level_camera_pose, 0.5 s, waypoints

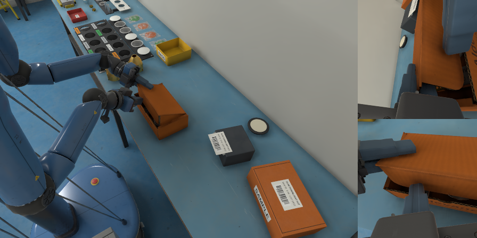R -159 677 652, 48 64 60, 78 1 -63, 0. L -122 663 710, 84 30 -46, -41 90 -15, 8. Base. Camera 1578, 0 77 64, 100 0 0
R460669413548564560578501437000 L470666427584530454459590485008 B500500500

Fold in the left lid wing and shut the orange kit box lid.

R459666411547566558577500437000 L468668427585526455465593489000
